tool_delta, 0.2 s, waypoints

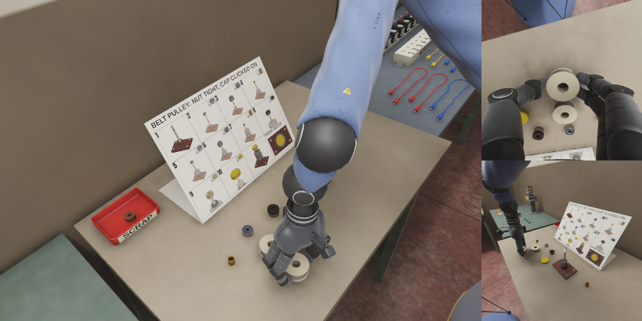R 78 704 417, -1 100 0, -86 -1 -51, 48, tips 0 -36 176, 15 35 178, -15 35 178. Base. Camera 743, -5 67 74, 100 7 0

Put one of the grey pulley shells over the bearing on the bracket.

R494494454500500500485t500513497i500491498m500489498 B500500500
